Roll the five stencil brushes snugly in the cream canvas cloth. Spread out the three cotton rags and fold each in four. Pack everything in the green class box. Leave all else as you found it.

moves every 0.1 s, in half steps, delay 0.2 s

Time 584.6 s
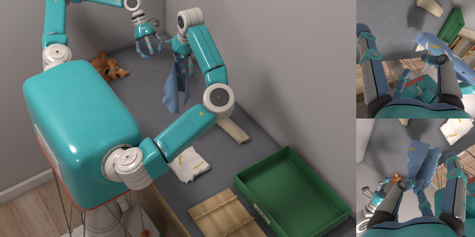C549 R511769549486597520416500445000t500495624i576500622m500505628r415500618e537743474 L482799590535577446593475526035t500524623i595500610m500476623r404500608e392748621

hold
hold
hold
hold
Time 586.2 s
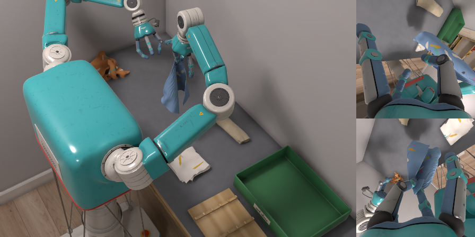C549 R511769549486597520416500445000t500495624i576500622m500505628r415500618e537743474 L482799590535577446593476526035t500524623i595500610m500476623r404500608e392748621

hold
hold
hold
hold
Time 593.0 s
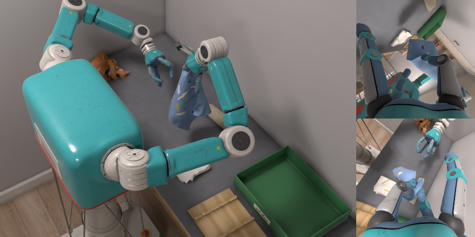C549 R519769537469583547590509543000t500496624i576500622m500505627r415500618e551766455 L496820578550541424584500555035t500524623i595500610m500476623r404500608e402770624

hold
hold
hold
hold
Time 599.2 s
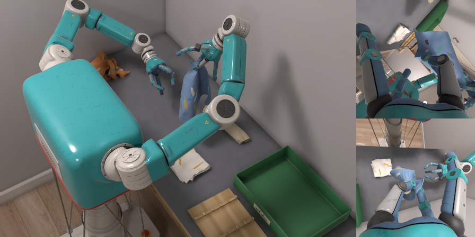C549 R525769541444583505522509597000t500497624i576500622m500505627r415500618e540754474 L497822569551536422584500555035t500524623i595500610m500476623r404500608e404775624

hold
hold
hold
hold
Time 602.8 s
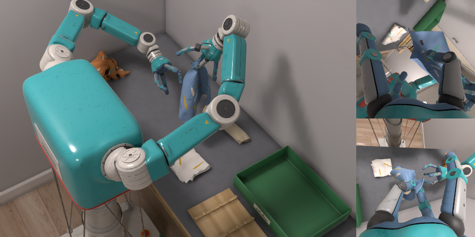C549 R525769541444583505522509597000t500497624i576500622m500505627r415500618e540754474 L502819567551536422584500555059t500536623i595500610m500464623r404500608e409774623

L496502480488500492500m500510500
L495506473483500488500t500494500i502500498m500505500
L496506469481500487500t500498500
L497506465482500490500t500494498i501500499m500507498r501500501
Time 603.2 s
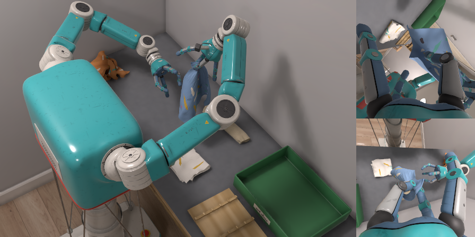C549 R525769541444583505522509597000t500497624i576500622m500505627r415500618e540754474 L502820564552530420584500555047t500531623i594500610m500471623r404500608e408778623

L499506466484500490500t500497500i502500498m500502500r499500500
L503504467488500492500t500494498i502500499m500507498r501500501
L507504467491500495500t500500501i503500498m500499501r500500499
L512502466497500497500
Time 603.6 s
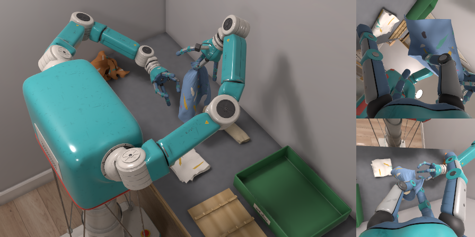C549 R525769541444583505522509597000t500497624i576500622m500505627r415500618e540754474 L502821557554515417584500555039t500526623i594500611m500474622r403500608e407789621

L513500469t500502501
L511500474i501500499r497500497
L509500480
L505498487
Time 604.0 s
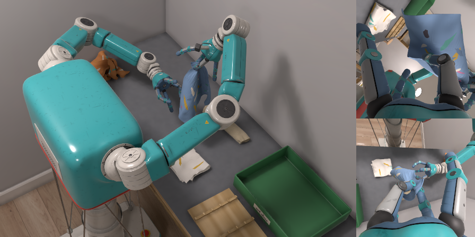C549 R525769541444583505522509597000t500497624i576500622m500505627r415500618e540754474 L505822551554512417584500555039t500527623i595500610m500474623r407500611e410794619

hold
hold
hold
L504492495
L510488491
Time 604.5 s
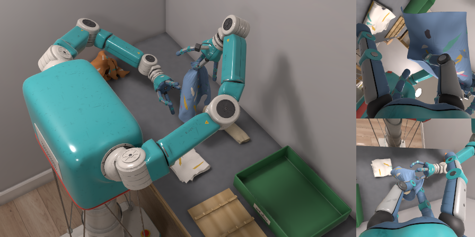C549 R525769541444583505522509597000t500497624i576500622m500505627r415500618e540754474 L506822549554512417584500555039t500527623i595500610m500474623r407500611e413795619

L513486487
L513486486
L511486487
L510488489
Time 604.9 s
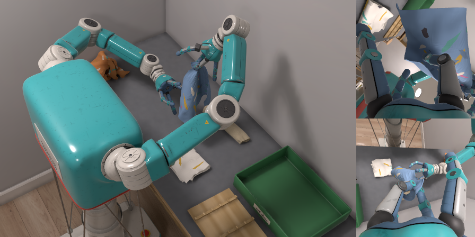C549 R525769541444583505522509597000t500497624i576500622m500505627r415500618e540754474 L508820547554512417584500555039t500527623i595500610m500474623r407500611e415794619

L505492493
L501494496
hold
hold
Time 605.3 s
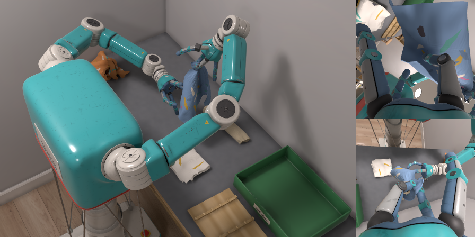C549 R525769541444583505522509597000t500497624i576500622m500505627r415500618e540754474 L510819545554512417584500555039t500527623i595500610m500474623r407500611e417793618

L498498499
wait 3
L500496494
L501494490
L503492486
L502494488
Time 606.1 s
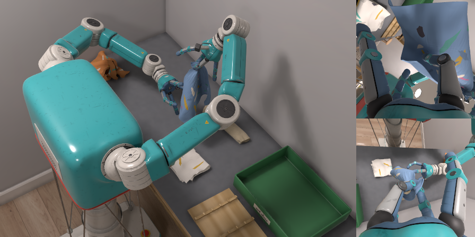C549 R525769541444583505522509597000t500497624i576500622m500505627r415500618e540754474 L510819545554512417584500555039t500527623i595500610m500474623r407500611e418793618

L501496492
hold
hold
hold
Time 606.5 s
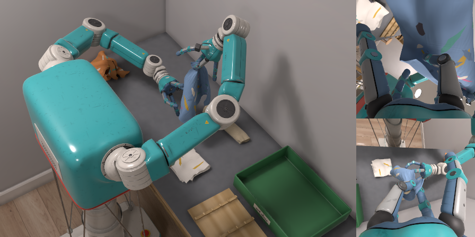C549 R525769541444583505522509597000t500497624i576500622m500505627r415500618e540754474 L511818542554512417584500555039t500527623i595500610m500474623r407500611e419793618

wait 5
Lt500495500m500505500r497500497
hold
Lt500495500m500505500
Lt500495500m500505500
Lt500495500m500505500r497500497
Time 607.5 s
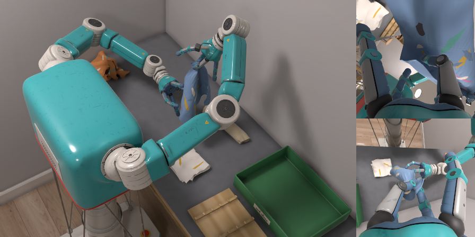C549 R525769541444583505522509597000t500497624i576500622m500505627r415500618e540754474 L511818542554512417584500555032t500522623i595500610m500477623r407500611e419793618

Lt500495500m500505500
Lt500495500m500505500
Lt500495500m500505500
Lt500495500m500505500
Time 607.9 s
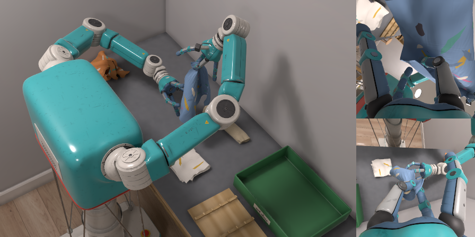C549 R525769541444583505522509597000t500497624i576500622m500505627r415500618e540754474 L511818542554512417584500555020t500517623i595500610m500483623r407500612e419793618

Lt500495500m500506500
Lt500495500m500506500
Lt500495500m500506500
Lt500495500m500506500
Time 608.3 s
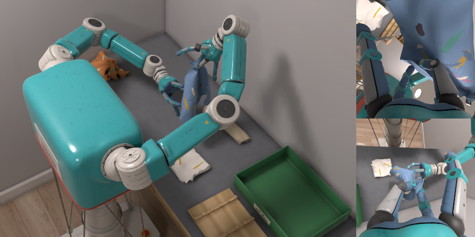C549 R525769541444583505522509597000t500497624i576500622m500505627r415500618e540754474 L511818542554512417584500555009t500510623i595500610m500488624r407500612e419793618

Lt500495500m500506500
Lt500495500m500508502
Lt500493499m500509500
Lt500494497m500512496
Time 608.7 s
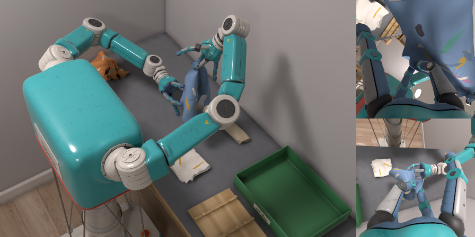C549 R525769541444583505522509597000t500497624i576500622m500505627r415500618e540754474 L511818542554512417584500555000t500506625i595500610m500492627r407500612e419793618

Lt500487492i499500500m500523488r498500498
Lt500480487i497500503m500533480r501500501
Lt500477485i495500504m500535477r503500503
Li495500504r504500503
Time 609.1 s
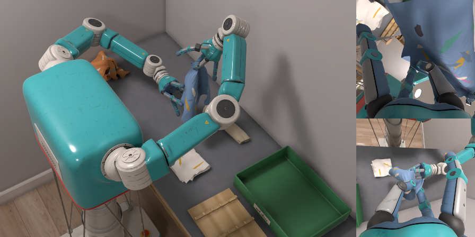C549 R525769541444583505522509597000t500497624i576500622m500505627r415500618e540754474 L511818542554512417584500555000t500507625i593500611m500495627r408500612e419793618

Li495500504r505500503
Li495500504r504500503
Lr505500503
Lr505500503
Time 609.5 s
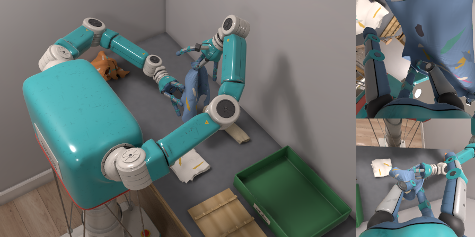C549 R525769541444583505522509597000t500497624i576500622m500505627r415500618e540754474 L511818542554512417584500555000t500507625i588500616m500495627r413500616e419793618

Lr503500502
Lr503500502
hold
Lr501500500
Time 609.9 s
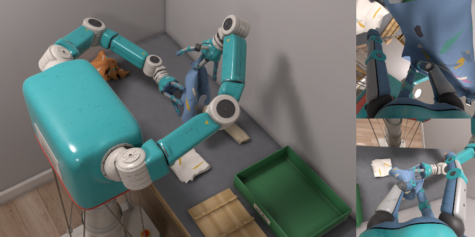C549 R525769541444583505522509597000t500497624i576500622m500505627r415500618e540754474 L511818542554512417584500555000t500507625i585500617m500495627r417500619e419793618

hold
Lr500500499
Lr503500501
Lr504500502
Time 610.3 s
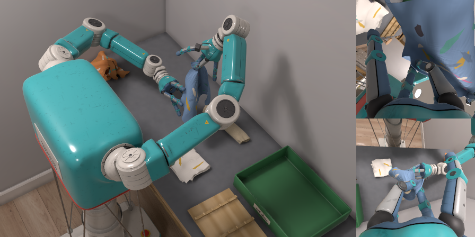C549 R525769541444583505522509597000t500497624i576500622m500505627r415500618e540754474 L511818542554512417584500555000t500507625i585500617m500495627r419500620e419793618

Lr505500502
hold
Lr502500501
hold
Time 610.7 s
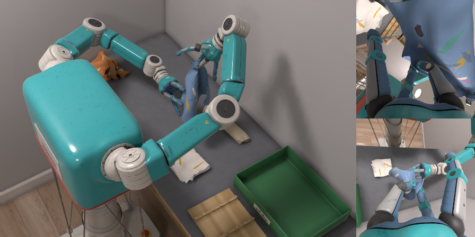C549 R525769541444583505522509597000t500497624i576500622m500505627r415500618e540754474 L511818542554512417584500555000t500507625i585500617m500495627r424500621e419793618

hold
R496498494500504500500 L492494504503500503500
R496498488500508500500 L485488507508502507500
R493498483500512500500 L476484513515502512500
R492500480498514499500 L471480515520502515500
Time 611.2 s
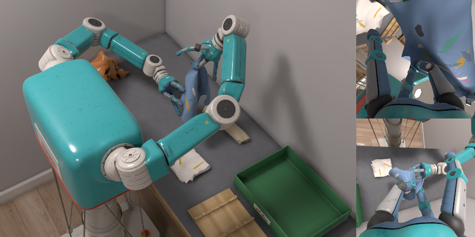C549 R525769540444583505523509597000t500497624i576500622m500505627r415500618e541755473 L511818543554514417584500555000t500507625i585500617m500495627r425500622e419792618

R488502475496516499500 L464476519523504519500
R486504472498520499500 L461476522527504520500
R483510471498522499500 L460474524528502522500
R478514471496522499500 L461474522528502522500
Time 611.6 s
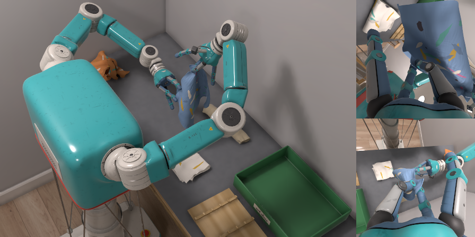C549 R523769537445583510532510594000t500496624i576500622m500505627r415500618e545757467 L505815547550530419585502553000t500507625i585500617m500495627r425500622e417775622

R476518473496524499500 L460474524528504522500
R474524476496524499500 L460476524526504522500e493396478
R472526478498524499500 L461474522526504522500e492404474
R471528479498522499500 L459474522528504522500
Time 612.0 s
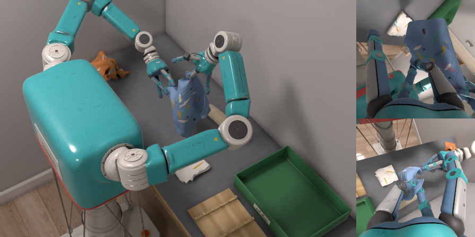C549 R519773531449584517548512587000t500496624i576500622m500505628r415500618e549761458 L496810552542554427585505553000t500507625i585500617m500495627r425500622e415750621

R470530483496522499500 L461476522529504521500
R469532487496520499500 L461476522529504521500
R468532489498520499500 L460476524528504522500
R470532490498518499500 L461476522528504522500
